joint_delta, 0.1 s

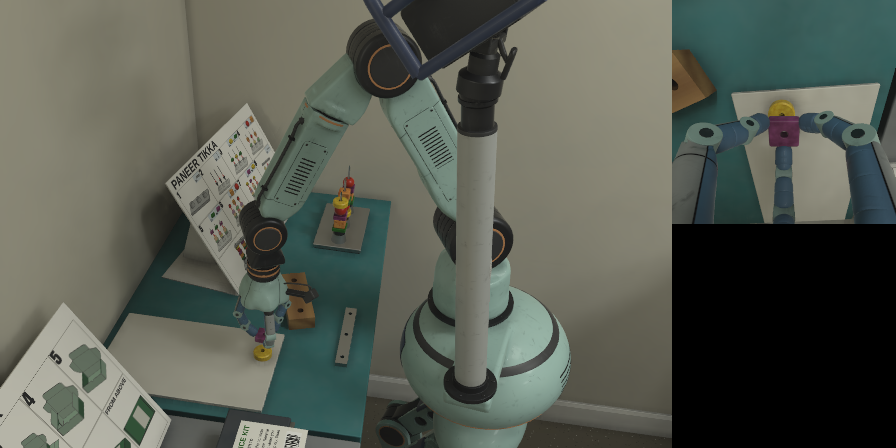R joints -33 18 128 -9 27 -30, 298 207 77, 1 1 -100, 33 94 1, 31, tips 0 -25 146, 21 12 146, -19 11 146. Torso joints 269. Base. Camera -152 996 978, 30 -76 -58, -92 -39 4

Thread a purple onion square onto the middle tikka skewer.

R564446531517520418485t500508497i490492496m508496497 B500500500
